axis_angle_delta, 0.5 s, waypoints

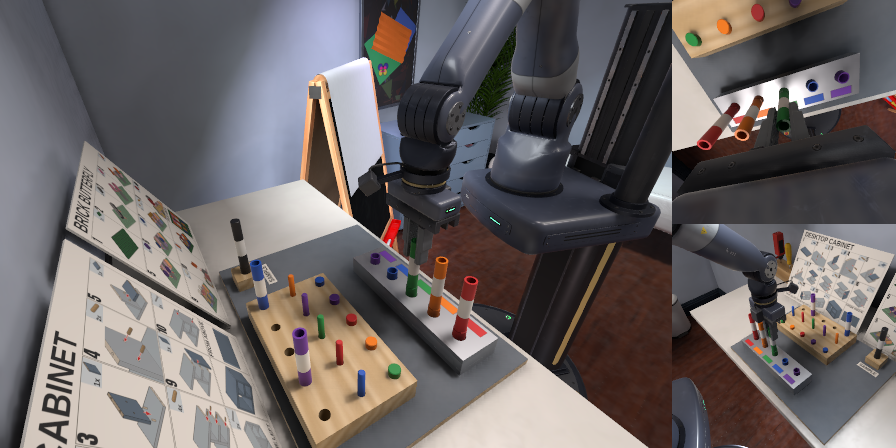R 413 218 138, 0 0 -100, 34 -94 0, 17. Base. Camera 613 640 471, -14 -84 -52, -98 18 -3

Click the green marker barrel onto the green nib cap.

position: 0.0 0.0 -0.4; rotation: 0.75 -0.01 0.66 0.6; gripper: 3.2
base: 0.0 0.0 0.0
